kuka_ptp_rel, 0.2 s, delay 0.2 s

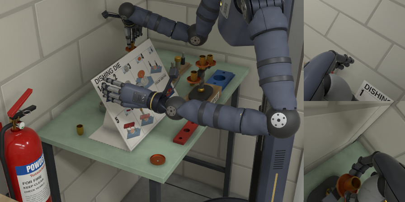R joints 13 14 14 94 -28 -106 77, 442 -490 173, 0 0 -100, -22 -97 0, 33, tips 15 23 124, 24 71 125, 7 71 125, -10 41 66, -21 40 59. L joints -9 42 -23 113 19 7 82, 477 133 303, 36 -91 -18, -90 -29 -32, 96, tips 15 12 123, 21 -106 124, 4 -106 125, -13 -107 122, -28 -104 102. Torso joints 943. Base. Camera 447 1398 989, -4 -86 -51, -100 6 -2

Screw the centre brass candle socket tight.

R: PTP_REL {A1 -6.58, A2 5.02, A3 0.38, A4 4.57, A5 11.90, A6 9.17, A7 -11.73}
R: GRIP(31.8)
R: SET_thumb({thumb_x -0.1, thumb_y 1.5, thumb_z 0.0})
R: SET_index({index_x 0.3, index_y -1.9, index_z -0.2})
R: SET_middle({middle_x 0.0, middle_y -1.5, middle_z 0.0})
L: PTP_REL {A1 0.18, A2 0.01, A3 -0.11, A4 -0.17, A5 0.03, A6 0.02, A7 0.06}
